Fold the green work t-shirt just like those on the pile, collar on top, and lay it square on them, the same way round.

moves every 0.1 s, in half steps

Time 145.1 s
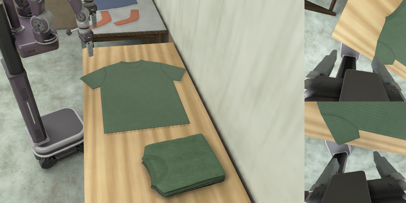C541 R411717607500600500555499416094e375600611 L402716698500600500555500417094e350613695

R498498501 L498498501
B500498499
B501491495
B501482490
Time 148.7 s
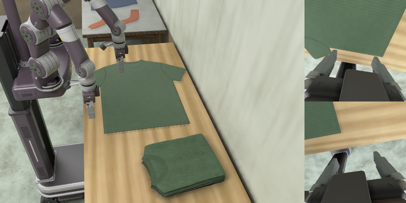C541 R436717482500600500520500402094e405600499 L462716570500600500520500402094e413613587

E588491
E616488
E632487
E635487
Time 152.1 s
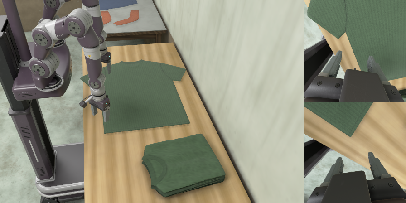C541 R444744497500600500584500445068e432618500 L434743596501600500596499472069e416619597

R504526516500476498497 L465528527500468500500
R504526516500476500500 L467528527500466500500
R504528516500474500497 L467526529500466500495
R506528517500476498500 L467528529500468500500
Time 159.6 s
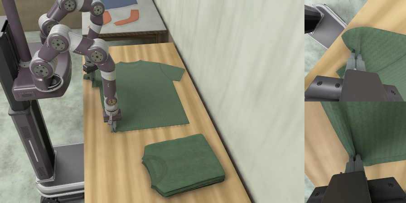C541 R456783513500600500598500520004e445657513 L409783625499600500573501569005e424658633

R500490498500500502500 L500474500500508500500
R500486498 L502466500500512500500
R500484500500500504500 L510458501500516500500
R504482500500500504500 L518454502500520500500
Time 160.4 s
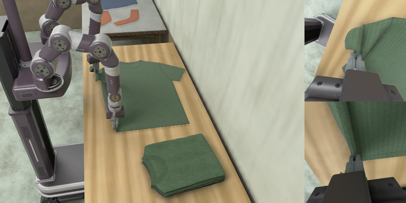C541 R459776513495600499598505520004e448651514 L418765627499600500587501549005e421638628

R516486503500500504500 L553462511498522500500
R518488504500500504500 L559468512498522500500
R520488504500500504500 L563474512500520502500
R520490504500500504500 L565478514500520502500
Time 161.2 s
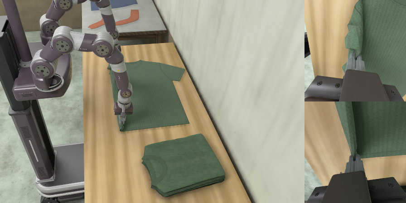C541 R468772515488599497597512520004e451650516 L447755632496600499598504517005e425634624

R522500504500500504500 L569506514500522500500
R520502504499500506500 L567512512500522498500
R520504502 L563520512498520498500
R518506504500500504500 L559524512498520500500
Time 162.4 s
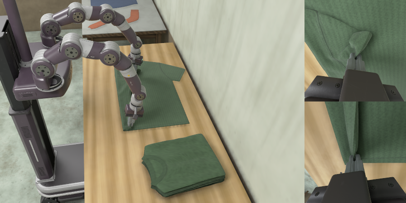C541 R479779517478597495596522519004e457662517 L480775639494600499595505470005e439665626

R498506500 L500524500500510500500
R498504500 L498516500500506500500
R498502500500500500500 L500508500500504498500
L498502500
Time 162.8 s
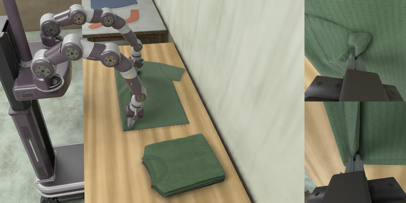C541 R479780517477597495595524519004e457664517 L480779639494600499593505464005e440670626

hold
hold
hold
R504500500503500486500 L502500500500500498500
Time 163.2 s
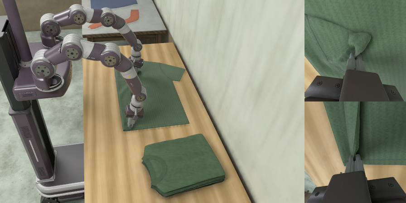C541 R479780517479598496596522520004e457664517 L480780639495600499593504464005e440670626

R508502501504500474500 L506502501501500494500
R506504501505500470500 L506504501501500492500
R508504503507500471516 L506506501501500492515
R512502503504500478500 L508504499501500492500
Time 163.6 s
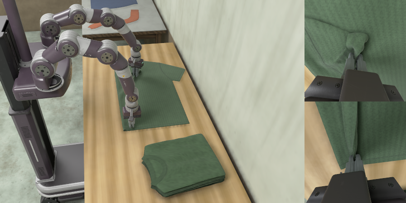C541 R481781518500600500598500520005e454660516 L482781639500600500593500464020e439670626

R516500501503500486530 L513502495499500492524
R518498504503500488500 L519498492497500490500
R522496504503500488540 L521496490495500487515
R530496505501500490516 L527496488495500489500
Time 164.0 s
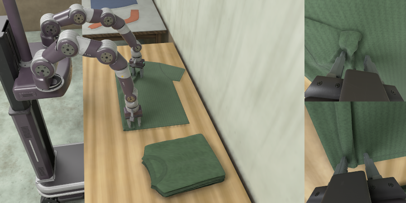C541 R486781519508600502598491520050e454659516 L487781637508600497593492464050e439670626

R535496507501500492500 L533496487497500492500
R531496507 L533496487497500492500
R526496504502500496500 L529496489495500489500
R524496506503500494500 L525496488497500490500
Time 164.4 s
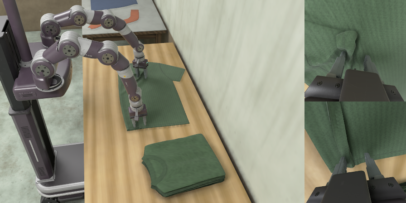C541 R493780520512599503597488520049e455661517 L494780635514599494592485465050e440672625

R522496506501500494500 L523496490497500490500
R522498504501500494500 L523496490497500490500
R524498504 L525496490497500492500
R524496504500500496500 L525498490495500491500
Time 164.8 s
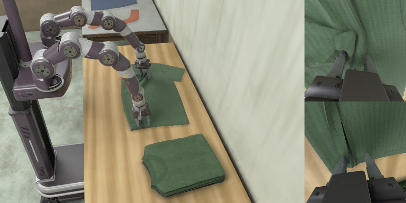C541 R499780521515599503597484520049e455662517 L500779632520598492591478465050e440674624

R524496504501500494500 L523496490497500492500
R520486504501500494500 L519486492497500492500
R514474503500500496500 L513474493497500494500
R510456503503500494500 L509456495499500494500
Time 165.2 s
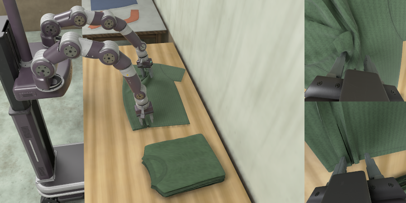C541 R503776522519598504596481520049e455661517 L504776631525596490590473466050e440673624

R504442502 L504442496498500496500
R500434500500500496500 L500432498498500496500
R498436500500500496500 L498434500498500496500
R500460500 L498460500
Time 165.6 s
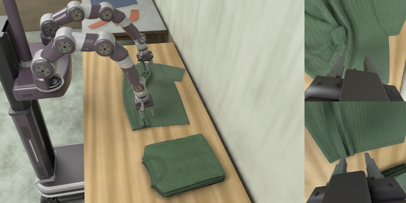C541 R504762522523597505595477519049e452649517 L504762631529595489589469466050e439661623

R500486500 L498488500
R500498500500500500500
hold
R496500500500500500497 L496498500500500500497
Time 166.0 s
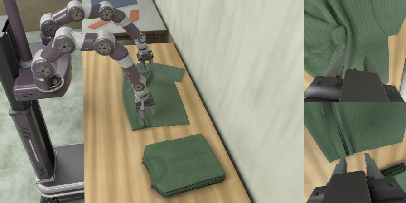C541 R504762522522597505595477519049e452648517 L505762631528595489589470466050e439660623

R488504497 L486502501500502500500
R478510496500500502489 L478510502502504502489
R468516497 L467518505503506506500
R460524496500500502491 L457526508503510508491
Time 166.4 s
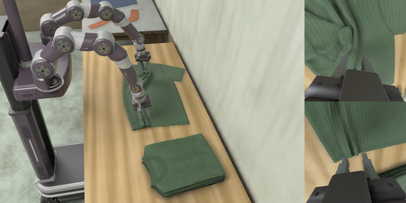C541 R499765522521598504596478519028e451649517 L499765631525596489589473462028e438660624

R462528496500500504500 L457528508503512508500
R464528497500500504492 L461530504503510508492
R470528495498500504500 L470530503505510509500
R478528496498500504494 L476530504505510509494
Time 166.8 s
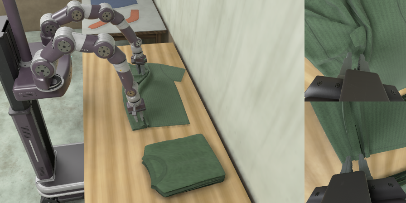C541 R492772521518598503596482520014e451652517 L492772633518598491586480454014e438663625

R486528499 L484528502503508506500
R490530499500500502500 L490530501504506504500
R496528500 L496528500502504502500
R498528498 L498528498
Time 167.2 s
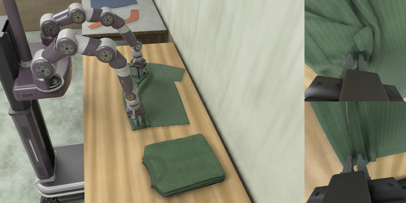C541 R491779521517599503597483520014e453658517 L490779633514599492585483450014e439669625

R498522500 L496522500
R496514500 L496514500
hold
R498502500500500502509 L496506500500500502509
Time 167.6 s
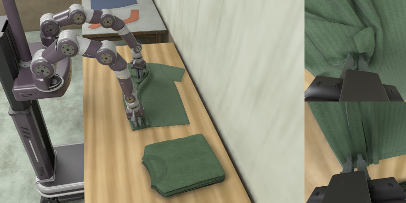C541 R490782521517599503596483520016e453661517 L490781633514599492585483450014e439671625

R494502499499500506500 L494506501501500506500
R488502499499500510509 L490506503505500509516
R486502499497500510500 L487506505505500509500
R486502497497500510509 L486506505503500508510
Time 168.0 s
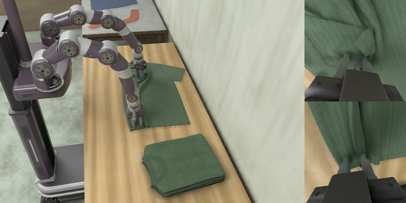C541 R489782521511599502597489520040e454661518 L489781634509599495586490450040e440672624

R484502497499500508500 L485506507503500506500
R486502499500500504510 L486506505502500504510
R486500499500500504500 L486506505502500504500
R486500499500500504509 L483506506502500504509
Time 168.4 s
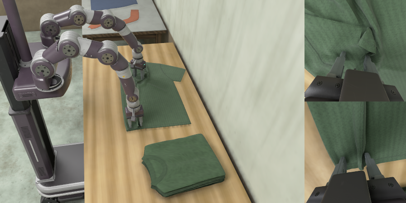C541 R487782520507600502598493520059e454661517 L487781635505600497586494449058e440672624

R486500499 L486506505
R486500499500500502509 L486506505500500502510
R486500497 L483506506
R486500497498500502509 L485506507500500502510
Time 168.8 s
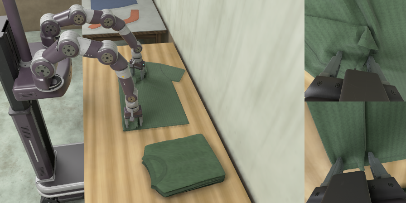C541 R484782520506600501598494520076e454660517 L485781636504600498586495449077e440671625

R486500499 L485504507
R488500499500500502510 L485504507500498500509
R488500497 L487504505
R486500497 L487504505500500500500
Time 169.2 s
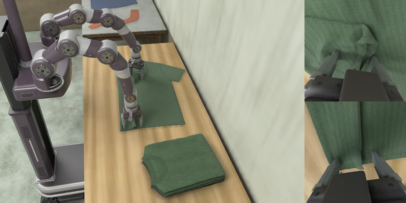C541 R482782519504600501598496519086e454660517 L483781637503600498586496450085e439671626

hold
L492504501
hold
hold
R498500500
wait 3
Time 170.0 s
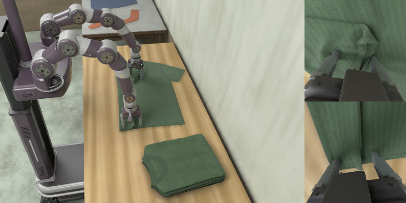C541 R482782519504600501598496519086e454660517 L483782637503600498586497450085e439670626

L496492502
L496480502
L500470500
L498466498500500500490
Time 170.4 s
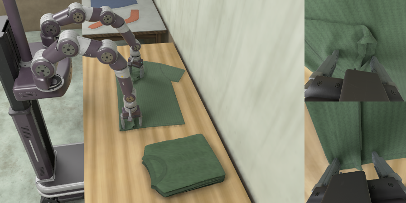C541 R482782519504600501598496520086e454660517 L482778638503600498586496450086e439667626

L494474495496500496460
L489484493495500489460
L487494493497500492467
L486502495
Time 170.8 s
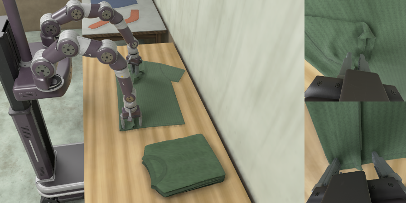C541 R482782519504600501598496520086e454660517 L481775636508600496586491450014e437661626

L490510497
L496518498
L498524498
L498526498
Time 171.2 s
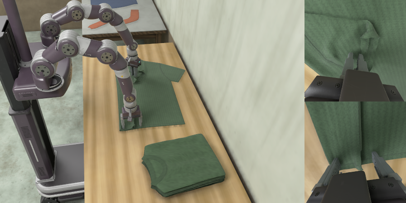C541 R482782519504600501598496520086e454660517 L480779636508600496586491450014e438664626

L498520500
L498514500
hold
L498504500500500500509
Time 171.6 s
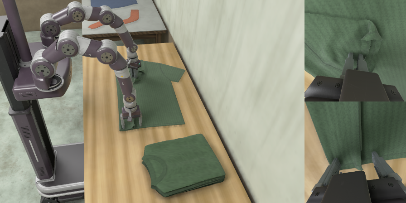C541 R481782519504600501598496520086e454660517 L480782636508600496586491450014e438667627

L502504498500500502500
L505504494502500504516
L505504494503500506500
L505504494504500504508
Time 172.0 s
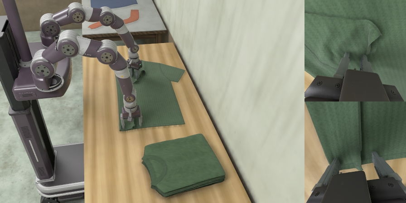C541 R482782519504600501598496519086e454660517 L481782635505600497586494450031e439668625

L507504493502500502500
L507504495500500502509
L507504495
L505504494500500500509
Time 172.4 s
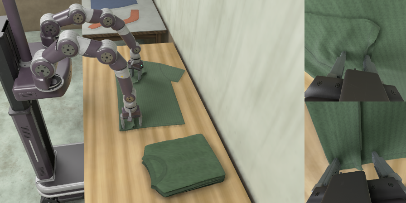C541 R482782519504600501598496519086e454660517 L483782634503600498586496450048e440670624

L507504495502500500500
L507504495502500500508
L509504493500500500500
L507502493498502500509
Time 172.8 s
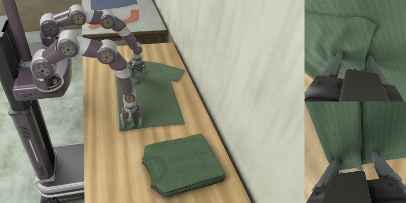C541 R482782519504600501598496519086e454660517 L485782633502600499587498450065e440671622

L507502495
L507502495500500500500
hold
hold
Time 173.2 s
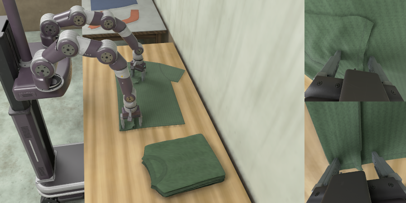C541 R482782519504600501598496520086e454660517 L486782632501600499586499449075e441673622

L498502500498500498497
L498502500498500498496
hold
L500502498500500498503
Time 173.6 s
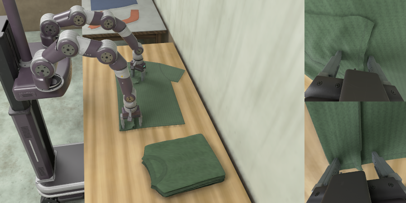C541 R482782519504600501598496520086e454660517 L486782632501600499586498450071e441672622

hold
hold
hold
hold
L496496500
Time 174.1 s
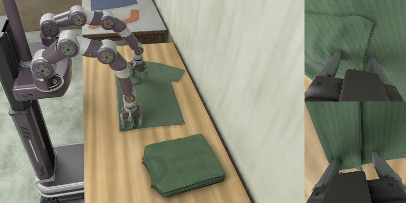C541 R482782519504600501598496519086e454660517 L486782632501600499586498450074e441672622

L494486501
L491476505
L487470509
L477476514498498498500
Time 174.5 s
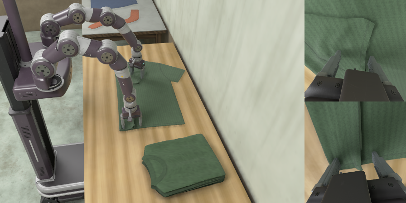C541 R482782519504600501598496520086e454660517 L484777634502600499586497450074e440667623

L470486519498494496495
L457494528497492494500
L442498537497490494497
L434498544497490494500
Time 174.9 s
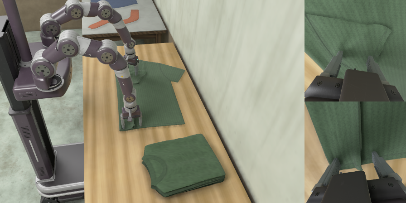C541 R482782519504600501598496520086e454660517 L474776641507600497589492456066e436660629

L431498546495490491497
R498498500500500498500 L434498544497490492500
R498498498501500494500 L444498537497490494497
R498498498501500492500 L462500525497490494500
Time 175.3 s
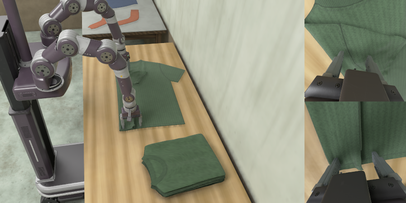C541 R481782519506600501598493519086e453659517 L461776650514599494592485463060e428657638

R498496498501500494500 L479502512499492494500
R498498498501498494500 L490512503
R498498498503498494500 L496520500
R500498500503500494500 L498520498
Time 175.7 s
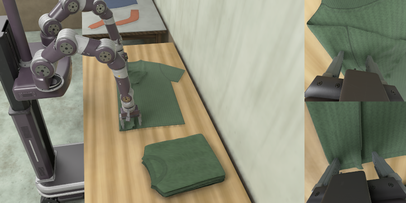C541 R481781519510599502597489520086e452658516 L459779651516598494592483466060e425659640

R498498500501500494500 L498514498
R494498497500500496500 L492506497
R488500497 L484504495
R482500494 L476504494
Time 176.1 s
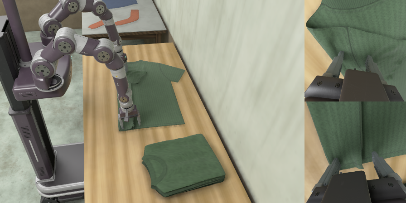C541 R480781519512599503597487520086e451658516 L457780651516599495592483465059e425660640

R478500494 L469502493498500500500
R472500493 L461502492
R467500493 L455502492
R465500493 L453502490
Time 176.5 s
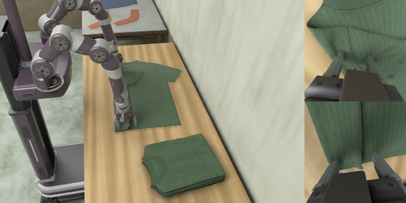C541 R474781518513599503597487520086e446658515 L449780649517598494592482465059e419659639

R465500493 L455502490
R465500491 L453502492
R467500491 L455502492
R467500493 L455502490
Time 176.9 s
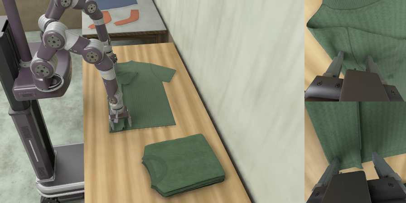C541 R467781516513599503597487520086e439658514 L440780648517598494592482466059e412659638

R465500493 L453502490
R465500493 L453502490
R467500493 L455502492
R470500493 L459502492
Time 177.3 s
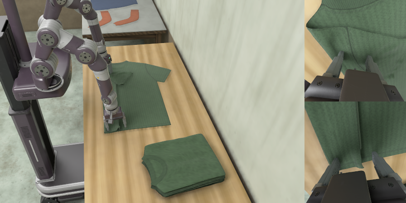C541 R461781515513599503597487520086e432658513 L432781646517598494592482466059e405658636

R474500494 L467502493
R480500494 L474502494
R486498497 L480500494
R492488497 L486490497e500488504
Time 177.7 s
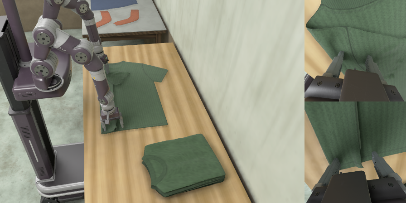C541 R456780514512599503597487520086e428657512 L426780645517598494592482466060e401658635

R496476500e496490500 L496476500e505476507
R508458501e494486499 L508458503e508460503
R520442504e490480501 L520444504e516448501
R539432508e488476501 L540436506e531440507
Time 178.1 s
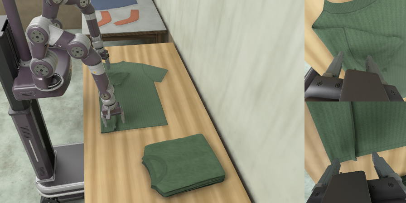C541 R459770514513599503597487520086e425651512 L429770646517598494592482466060e402649636

R559432512e488480503 L559434512e545442510
R577444515 L575446515
R581462516 L581464516
R569476514 L571476513
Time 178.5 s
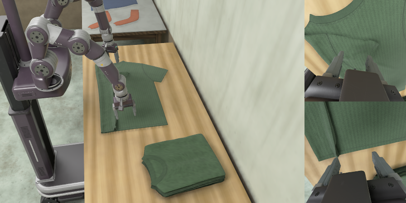C541 R476760517512599502597487520086e426647513 L445760649516598494592483466060e414639638

R547486508 L549484509
R524492502 L524490504
hold
R496498500500500498500
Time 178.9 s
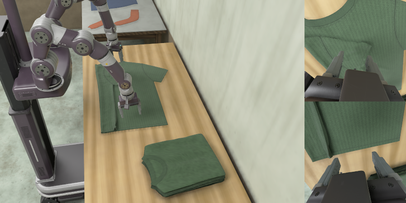C541 R481758518513599502597487520086e429648514 L450759650516598494592483466060e417638638

L500498500
hold
hold
hold
